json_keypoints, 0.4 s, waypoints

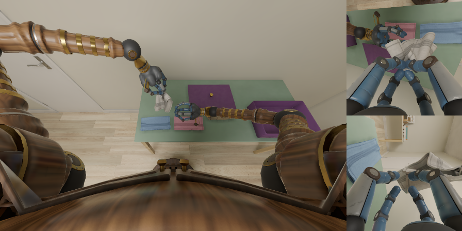R 548 -28 1003, 5 100 -7, 71 1 71, 37, tips 0 -29 178, 27 0 178, 0 27 177, -27 0 177. L 573 71 1220, 0 -38 -93, -71 65 -27, 6, tips 0 14 175, 10 4 174, -2 -12 173, -13 -2 174. Base. Head 0 62. Camera 102 0 1786, 46 0 -89, 0 -100 0
{"right": {"points": [542.5, -147.6, 1011.4, 528.3, -28.4, 983.1, 568.4, -27.6, 1023.2], "thumb": [0.0, -28.9, 177.9], "index": [26.9, 0.4, 177.7], "middle": [0.3, 27.5, 177.4], "ring": [-27.3, -0.3, 177.2]}, "left": {"points": [572.6, 116.0, 1331.1, 563.6, 79.3, 1216.4, 582.4, 62.1, 1223.5], "thumb": [0.0, 14.4, 175.4], "index": [10.4, 4.3, 173.7], "middle": [-2.2, -11.6, 173.0], "ring": [-12.9, -1.9, 174.1]}, "base": [0.0, 0.0, 0.000], "head": [0.000, 1.083]}

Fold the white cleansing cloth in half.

{"right": {"points": [537.6, -118.3, 1015.7, 525.5, 1.2, 987.6, 565.5, 1.2, 1027.4], "thumb": [0.0, -28.6, 179.6], "index": [28.7, 0.4, 179.4], "middle": [0.3, 28.3, 179.0], "ring": [-28.2, -0.3, 179.0]}, "left": {"points": [572.7, 116.0, 1331.2, 566.0, 77.2, 1217.4, 580.2, 64.2, 1222.8], "thumb": [0.0, 1.6, 167.3], "index": [-7.2, -0.1, 161.5], "middle": [-0.2, 4.6, 162.3], "ring": [5.7, -0.2, 161.5]}, "head": [0.002, 1.083]}
